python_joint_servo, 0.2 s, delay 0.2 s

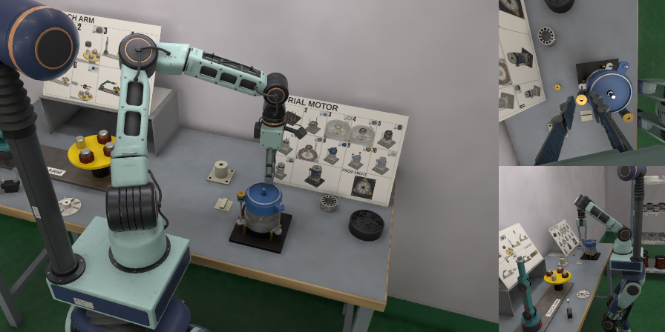R joints -26 49 -83 110 52 72 7, 408 -232 176, 0 -1 -100, -99 -15 0, 33. Torso joints 384. Base. Camera -639 -455 1057, 75 21 -63, 29 -96 3
arm.servo_j([-0.458, 0.857, -1.454, 1.912, 0.908, 1.257, 0.120])
arm.gripper.move(0.033)
torso.move(0.384)
base.move(0.000, 0.000, 0.000)

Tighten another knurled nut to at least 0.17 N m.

arm.servo_j([-0.409, 0.682, -1.289, 1.917, 0.737, 1.118, -0.655])
